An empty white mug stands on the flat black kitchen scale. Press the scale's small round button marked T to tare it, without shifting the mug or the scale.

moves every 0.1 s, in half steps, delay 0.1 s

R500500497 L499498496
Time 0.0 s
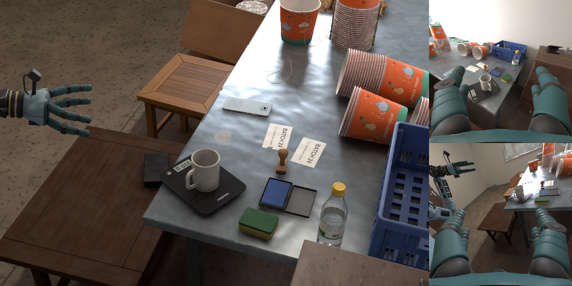C540 R473720399486519597594532507112t519434631i519566631m481566631r481434631e441771322 L424692511597521514516495401112t519566631i519434631m481434631r481566631e352751480

Lt500493503i500504502m500504502r500496502
Lt500467509i500512505m500512505r500488505
R497498497 Lt500440506i500540509m500540509r500460509
R497498497 Lt500422492i500547507m500547507r500453507
Lt500428476i500542503m500542503r500458503
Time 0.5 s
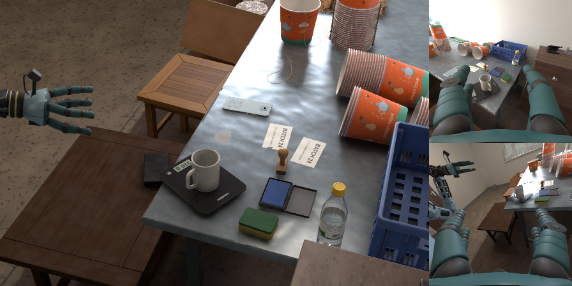C540 R473720399486519597594532507112t519434631i519566631m481566631r481434631e442771322 L424692511597521514516495401050t519522640i519456639m481456639r481544639e352751480

Lt500458480i500527499m500527499r500473499
Lt500482488i500508500m500505500r500495500
Lt499488491i500516499m500502500r500498500
Lt495496495i500523492m500503495r500497495
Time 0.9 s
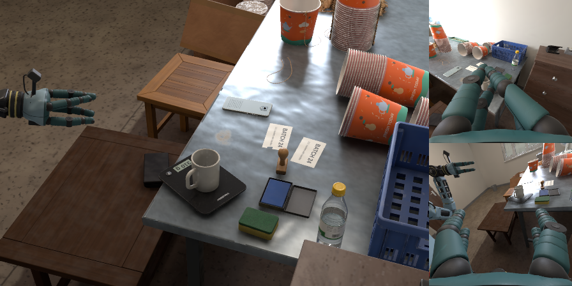C540 R473720399486519597594532507112t519434631i519566631m481566631r481434631e442771322 L424692511597521514516495401000t519480629i519470641m481486640r481514640e352751480

Lt488509501i500518482m500504483r500496483
Lt487514501i500513469m500501470r500499470
Lt488516501i500509470m500497473r500503473
Lt494511501i500503481
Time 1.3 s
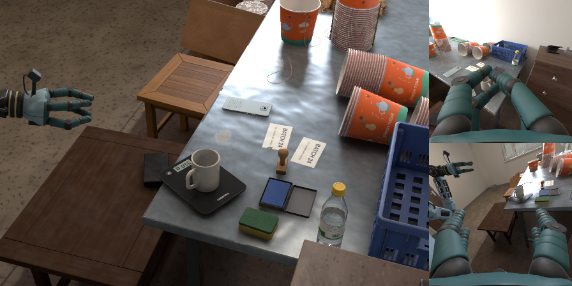C540 R473720399486519597594532507112t519434631i519566631m481566631r481434631e442771322 L424692511597521514516495401000t506492631i519484623m481491621r481509621e352751481

Lt496506500i500501490
Lt499500499i500500495m500497497r500503497
L499498499t499499500m500499496r500501496
L504508504500500503500i500501497m500500497r500500497
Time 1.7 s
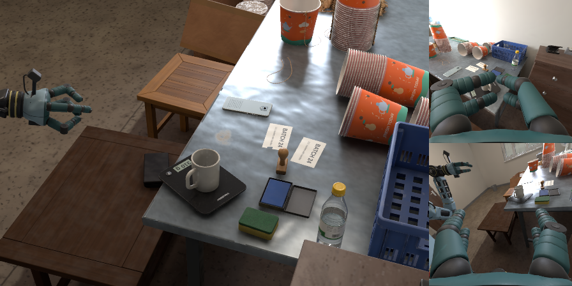C540 R473720399486519597594532507112t519434631i519566631m481566631r481434631e442771322 L424692511597521514516495401000t502500631i519486608m481487608r481513608e352751481

L511524517499498510500t499499500
L524546533496496518500t499500500
L534564545494494525500t499501501
L539578554491492531500
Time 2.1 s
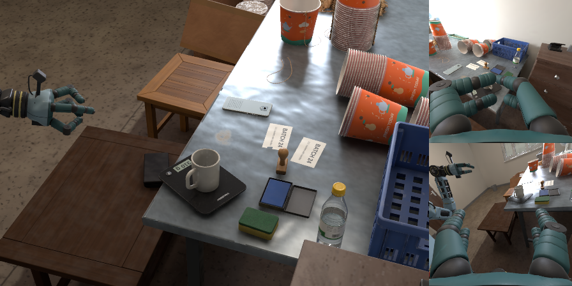C540 R473720399486519597594532507112t519434631i519566631m481566631r481434631e442771322 L426697514595527515517495402000t502499631i519487606m481487606r481513606e351750481

L543586561493490535500
L545592563491490537500
L546594564493490538500
L546596564493490538500
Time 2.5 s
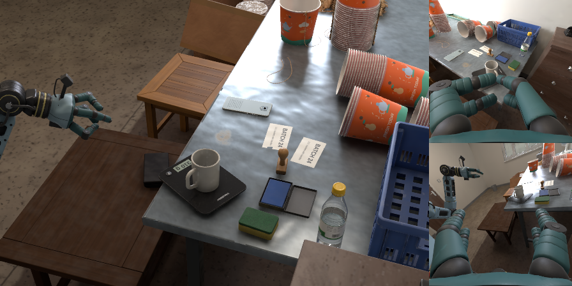C540 R473720399486519597594532507112t519434631i519566631m481566631r481434631e442771322 L434711525588545517522494403000t501500632i519487606m481487606r481513606e349745484

L548598565491490540500
L549598564490490538500
L548598563491490537500
L548598560493490538500
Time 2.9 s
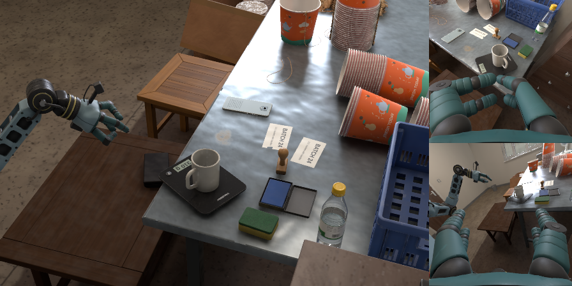C540 R473720399486519597594532507112t519434631i519566631m481566631r481434631e442771322 L442728535575564517528494404000t501500632i519487606m481487606r481513606e349735491

L546600558493490538500e528410548
L542602560493488538500e545416546
L535602561493486535500e570460534
L531598560494488534500e590502520
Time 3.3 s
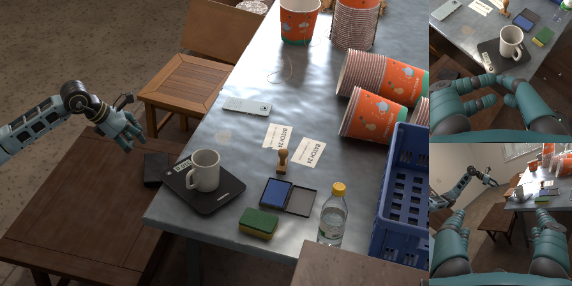C540 R473720399486519597594532507112t519434631i519566631m481566631r481434631e442771322 L450745544559579517533495406000t501500632i519487606m481487606r481513606e356723498

L535592550496490532500
L535582536496492530500
L532568521497494525500
L524548510498496518500
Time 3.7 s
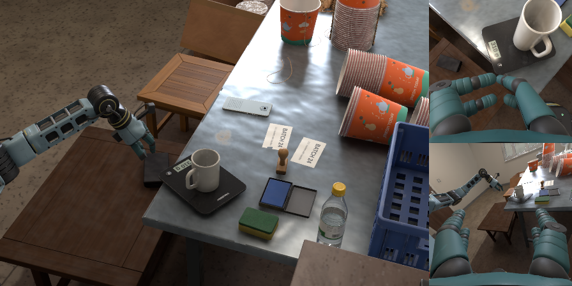C540 R473720399486519597594532507112t519434631i519566631m481566631r481434631e441771322 L455760553543589516539498408000t501500632i519487606m481487606r481513606e372727499

L514526503
hold
hold
L500500497
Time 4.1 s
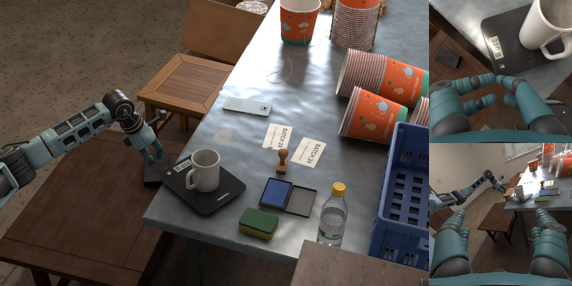C540 R473720399486519597594532507112t519434631i519566631m481566631r481434631e441771322 L457765554537591516540500408000t501500632i519487606m481487606r481513606e376728499

hold
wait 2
L499496496
L497494494
hold
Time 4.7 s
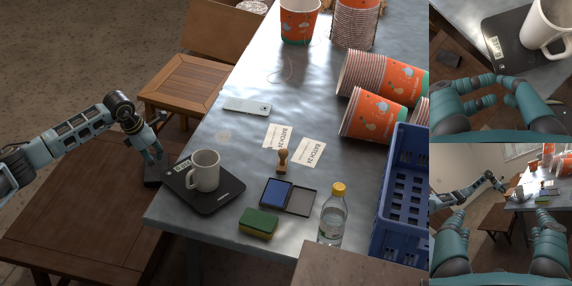C540 R473720399486519597594532507112t519434631i519566631m481566631r481434631e441771322 L457765554538591516540500408000t501500632i519487606m481487606r481513606e376728499

hold
hold
hold
L510522499
L521544502
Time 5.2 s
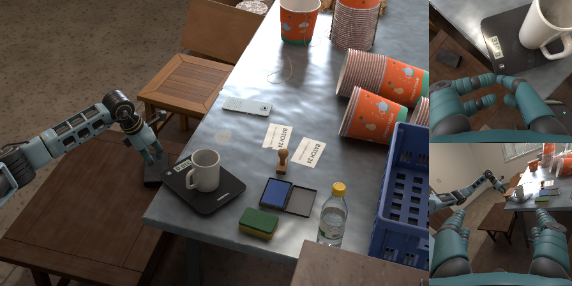C540 R473720399486519597594532507112t519434631i519566631m481566631r481434631e441771322 L457766553537591516540500408000t501500632i519487606m481487606r481513606e376728499

L530562504
L530566504
L525560503
L517550500
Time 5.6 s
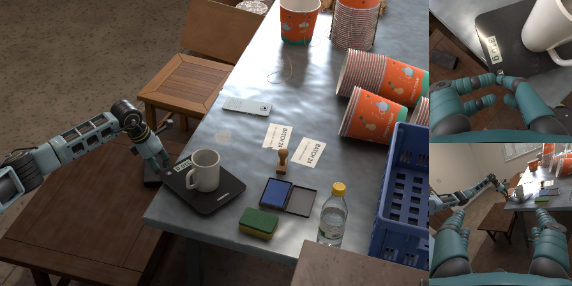C540 R473720399486519597594532507112t519434631i519566631m481566631r481434631e441771322 L462776554537591516540500408000t501500632i519487606m481487606r481513606e382731497

L510538499
L501528499
hold
L499510499
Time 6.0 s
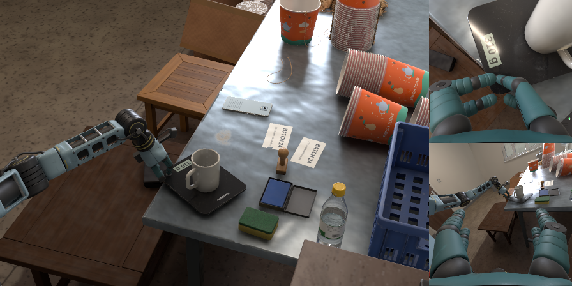C540 R473720398486519597594532507112t519434631i519566631m481566631r481434631e441771322 L463781554538591516540500408000t501499632i519487606m481487606r481513606e383732496

hold
hold
hold
L497490500
L497468500
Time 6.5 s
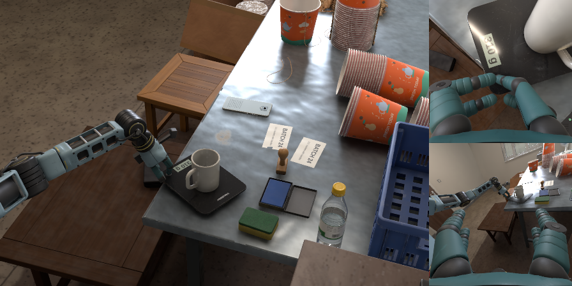C540 R473720398486519597594532507112t519434631i519566631m481566631r481434631e441771322 L463781554538591516540500408000t501499632i519487606m481487606r481513606e384732496

L490434496
L480404489
L468382481e465472515
L458374477499500501500
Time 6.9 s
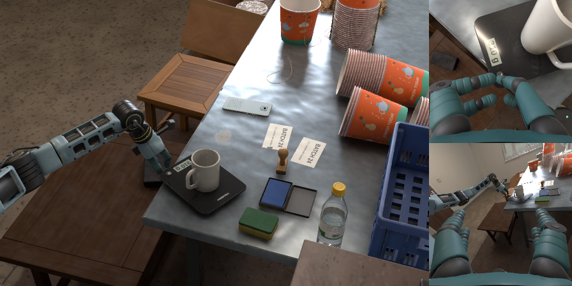C540 R473720399486519597594532507112t519434631i519566631m481566631r481434631e441771322 L461769554538591517540500408000t501500632i519487606m481487606r481513606e379729498

L452380477
L451392476499500501500
L459416478
L469440483
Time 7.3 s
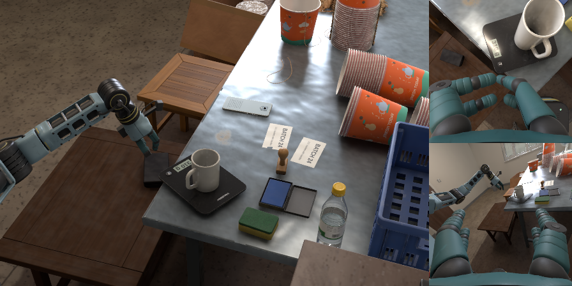C540 R473720399486519597594532507112t519434631i519566631m481566631r481434631e442771322 L454751550537591517540500408000t501500632i519487606m481487606r481513606e372723500

L480466489
hold
hold
hold
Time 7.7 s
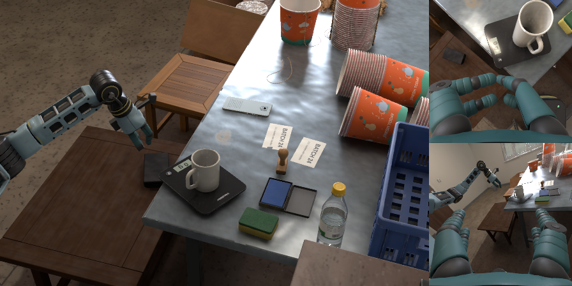C540 R473720399486519597594532507112t519434631i519566631m481566631r481434631e442771322 L451747549537591516540500408000t501500632i519487606m481487606r481513606e370722501

hold
Lt501503501i500499503m500498503r500502503
Lt505519505i500489515m500488515r500512515
Lt511541506i500469525m500468525r500531525
Lt514555499i500457522m500457522r500543522
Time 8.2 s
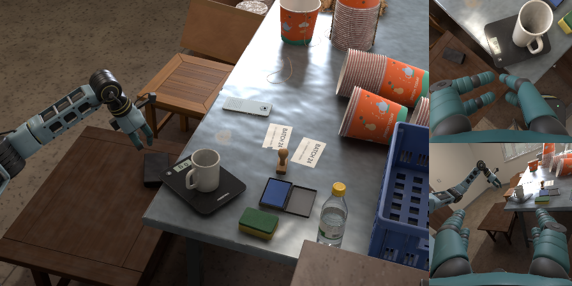C540 R473720399486519597594532507112t519434631i519566631m481566631r481434631e442771322 L451747549537591516540500408027t506519638i519476620m481476620r481524620e370722501

Lt512546494i500462512m500462512r500538512
Lt507526494
Lt503512496i500486499m500486499r500514499
hold
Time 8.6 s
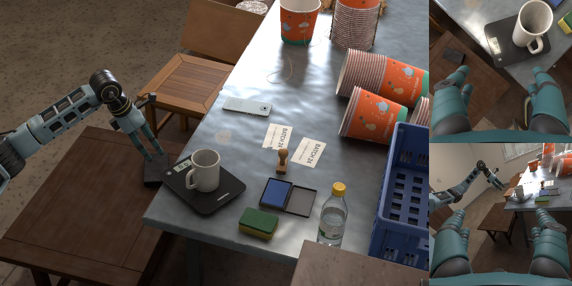C540 R473720399486519597594532507112t519434631i519566631m481566631r481434631e442771322 L451747549537591516540500408110t518564632i519438632m481438632r481562632e370722501

Lm500496499
hold
hold
hold
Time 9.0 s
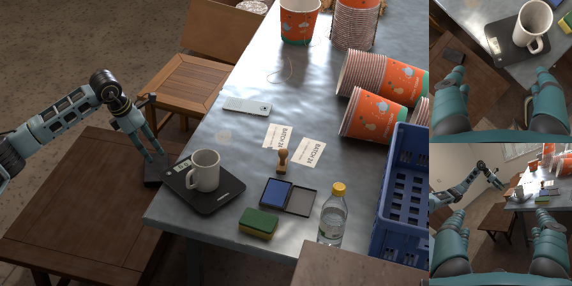C540 R473720399486519597594532507112t519434631i519566631m481566631r481434631e442771322 L451747549537591516540500408112t518566632i519434631m481434631r481566631e370722501

hold
hold
hold
hold
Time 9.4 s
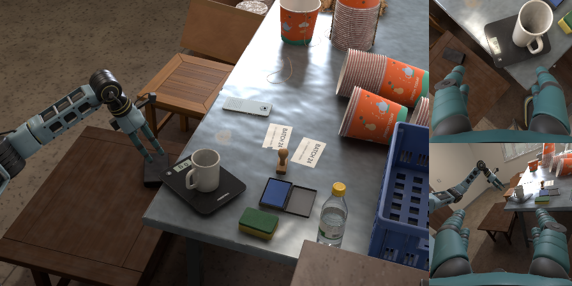C540 R473720399486519597594532507112t519434631i519566631m481566631r481434631e442771322 L451747549537591516540500408112t518566632i519434631m481434631r481566631e370722501

done
